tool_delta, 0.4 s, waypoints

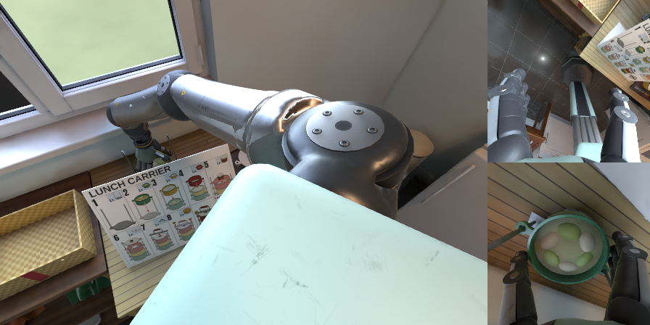R -336 757 523, 1 100 1, -44 1 -90, 126, tips 0 -77 145, 23 74 147, 0 74 147, -23 74 147. L -432 281 -28, 0 100 0, 50 0 87, 126, tips 0 76 145, 23 -74 147, 0 -74 147, -23 -74 147. Base. Head -60 54. Camera 1598, 0 81 58, 100 0 0

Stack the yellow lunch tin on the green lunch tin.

R504490361500500499500t500500500i500499500m500500500r500500500 L500500500500500500500 B500500500
